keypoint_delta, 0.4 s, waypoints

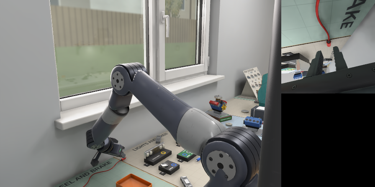R -109 523 1019, 36 66 66, -88 1 47, 26. Base. Camera 1327, -1 22 98, 100 2 0

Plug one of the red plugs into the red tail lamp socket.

R508529524499499501499499500
